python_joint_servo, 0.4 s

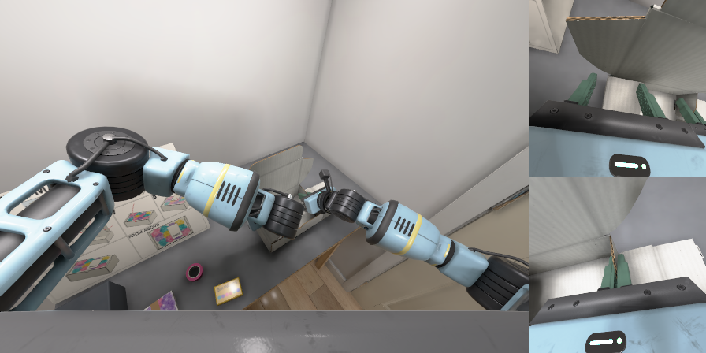R joints 60 41 -62 103 28 -45 34, 568 -144 29, 65 38 -66, 50 -87 0, 2. L joints 109 4 -112 105 52 -97 138, 467 25 96, 57 30 -76, 51 -86 4, 71. Torso joints 453. Base. Head 0 47. Camera 165 0 567, 68 0 -73, 0 -100 0
right.servo_j([1.049, 0.722, -1.088, 1.800, 0.490, -0.781, 0.586])
right.gripper.move(0.002)
left.servo_j([1.895, 0.074, -1.947, 1.833, 0.905, -1.700, 2.401])
left.gripper.move(0.071)
torso.move(0.453)
base.move(0.000, 0.000, 0.000)
head.move(-0.001, 0.821)

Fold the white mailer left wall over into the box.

right.servo_j([1.035, 0.720, -1.084, 1.794, 0.470, -0.760, 0.594])
right.gripper.move(0.000)
left.servo_j([1.852, 0.121, -2.003, 1.877, 0.738, -1.588, 2.430])
left.gripper.move(0.051)
